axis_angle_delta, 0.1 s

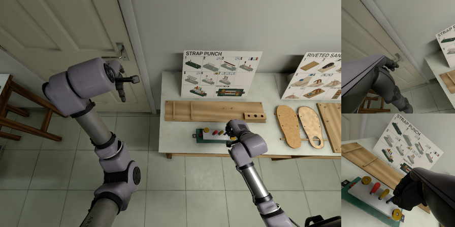R 344 -356 126, 2 2 -100, 97 -26 1, 4, tips 15 36 124, 21 54 125, 5 56 125, -12 42 56, -28 40 52. L 545 86 439, 0 1 -100, -100 1 0, 96, tips 15 12 123, 26 -105 124, 5 -106 125, -16 -106 122, -40 -102 103. Base. Camera 214 -13 918, 35 -9 -93, -24 -97 0

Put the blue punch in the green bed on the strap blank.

right position: 0.0 0.0 -0.5; gripper: 0.0; thumb: 0.1 1.0 -0.3; index: 0.0 -0.5 -0.2; middle: 0.0 -0.4 -0.2; ring: 0.0 0.0 0.0; little: 0.0 -0.1 0.1
left position: 0.0 0.0 0.0
base: 0.0 0.0 0.0
